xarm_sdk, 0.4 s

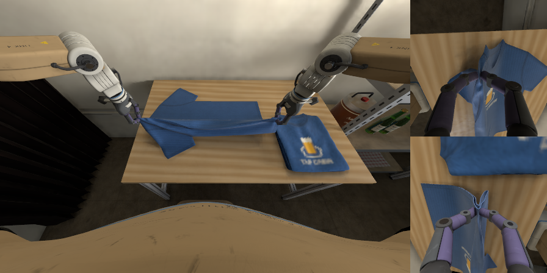R 484 -324 169, 15 0 -99, -99 1 -15, 1, tips 0 -10 144, 0 7 144. L 485 302 171, 16 0 -99, 99 -1 16, 0, tips 0 10 144, 0 -6 144. Base. Head 0 57. Camera 89 0 645, 54 0 -84, 0 -100 0
right.set_servo_cartesian([483.6, -323.6, 168.9, -171.1, 0.1, -90.4])
right.set_gripper_position(6)
right.move_thumb(0.0, -10.0, 143.9)
right.move_index(0.0, 7.4, 143.7)
left.set_servo_cartesian([485.0, 301.5, 170.6, 171.0, 0.0, 89.6])
left.set_gripper_position(0)
left.move_thumb(0.0, 10.3, 143.8)
left.move_index(0.0, -6.3, 143.8)
base.move(0.0, 0.0, 0.0)
head.move(0.0, 57.3)

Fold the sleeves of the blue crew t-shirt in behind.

right.set_servo_cartesian([479.8, -324.0, 196.0, -168.3, 0.0, -90.3])
right.set_gripper_position(0)
right.move_thumb(0.0, 9.9, 133.5)
right.move_index(0.0, -21.4, 125.7)
left.set_servo_cartesian([481.6, 302.4, 197.3, 168.3, 0.0, 89.7])
left.move_thumb(0.0, -9.1, 133.6)
left.move_index(0.0, 22.4, 125.7)
